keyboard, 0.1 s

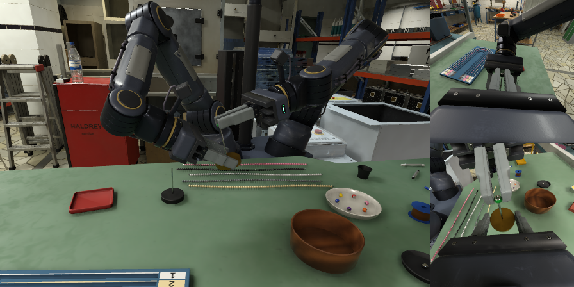R 30 219 497, 87 46 21, 23 0 -97, 55. L 19 141 496, -90 29 -32, -32 3 95, 9. Camera 1251, 1 36 93, 100 -3 0

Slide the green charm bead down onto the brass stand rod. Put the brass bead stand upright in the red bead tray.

R> x9 L> f2 x3
